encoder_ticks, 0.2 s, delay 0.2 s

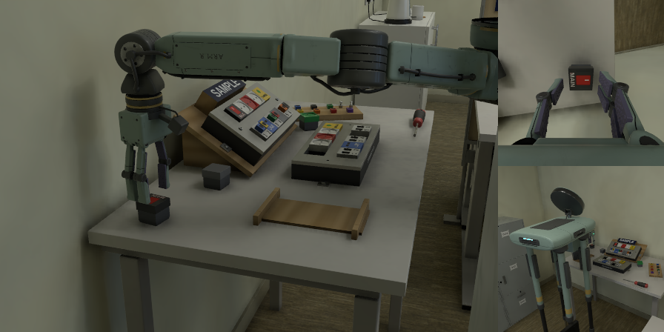R joints -45 102 101 45 74 91 -161, 861 261 69, 0 0 -100, 33 95 0, 60. Torso joints 617. Base. Camera 495 1167 464, 18 -92 -35, -98 -19 -1
1539,3203,3192,2563,2894,3081,221,60,617,0,0,2048

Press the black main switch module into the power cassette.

1535,3192,3197,2573,2899,3067,213,32,617,0,0,2048
